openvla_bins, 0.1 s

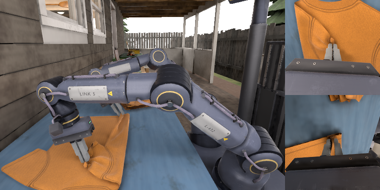R -111 91 888, 49 83 26, 87 -48 -11, 10. L -180 192 542, 27 92 28, -96 27 4, 3. Base. Camera 363, -2 -96 -28

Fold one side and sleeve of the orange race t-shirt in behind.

128 128 128 128 128 128 26 128 128 128 128 128 128 41 128 128 128
